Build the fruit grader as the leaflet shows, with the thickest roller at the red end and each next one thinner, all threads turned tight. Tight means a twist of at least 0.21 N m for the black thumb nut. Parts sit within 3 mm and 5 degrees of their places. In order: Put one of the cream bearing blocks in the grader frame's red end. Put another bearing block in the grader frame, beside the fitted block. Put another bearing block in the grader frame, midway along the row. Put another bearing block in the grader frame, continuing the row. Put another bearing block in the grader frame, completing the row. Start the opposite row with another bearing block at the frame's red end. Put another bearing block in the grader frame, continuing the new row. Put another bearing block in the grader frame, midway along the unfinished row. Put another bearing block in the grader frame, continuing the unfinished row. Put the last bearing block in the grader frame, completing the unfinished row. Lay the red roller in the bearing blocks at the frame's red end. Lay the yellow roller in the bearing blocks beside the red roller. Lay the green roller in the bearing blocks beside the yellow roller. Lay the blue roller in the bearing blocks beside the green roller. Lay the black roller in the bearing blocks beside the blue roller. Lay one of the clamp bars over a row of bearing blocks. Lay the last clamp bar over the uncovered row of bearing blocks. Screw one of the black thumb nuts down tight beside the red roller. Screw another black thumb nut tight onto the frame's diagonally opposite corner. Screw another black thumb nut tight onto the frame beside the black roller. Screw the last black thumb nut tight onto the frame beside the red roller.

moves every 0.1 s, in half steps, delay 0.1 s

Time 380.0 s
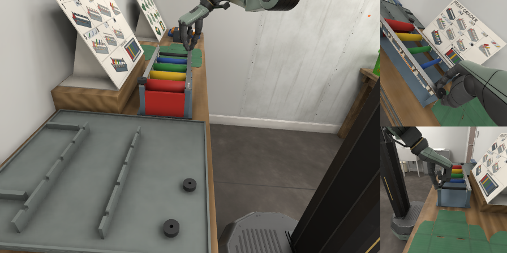C534 R503569513500600500406500467004t506539649i533571650m509553584r487549574e566508451

Rt514513497i494489496
Rt513514496i495488496
Rt512515496
Rt505500499i498501499
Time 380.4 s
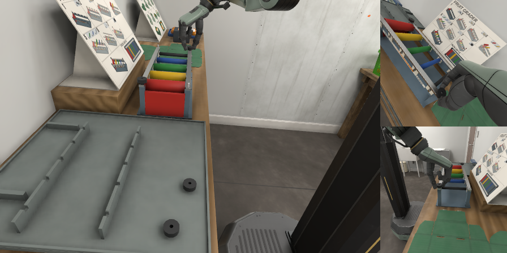C534 R503569513500600500406500467011t515534650i523575651m509553585r487549575e566508451

Rt502497499i499504499
Rt501497499i501505499
Rt496499500i505502500
Rt489502500i512498500
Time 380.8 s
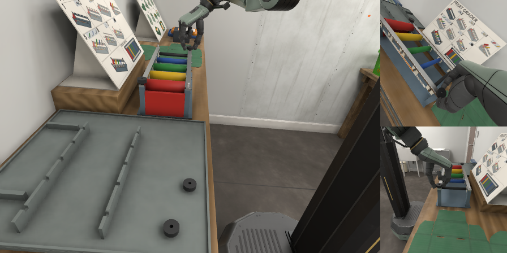C534 R503569513500600500406500467016t519531649i521579650m509553585r487549575e566508451

Rt484507500i515493500
Rt486509500i513492500
Rt494510500i505491500
Rt504512499i497489498
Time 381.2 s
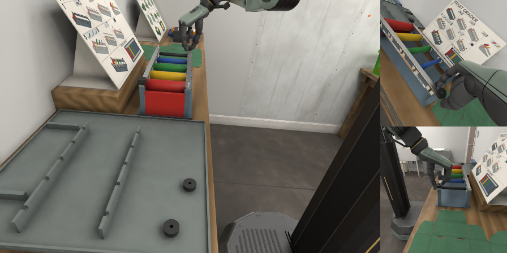C534 R503569513500600500406500467009t503536649i537574650m509553585r487549575e566508450

Rt511513499i493487497
Rt513509500i493490497
Rt513508500
Rt513508499i494490496
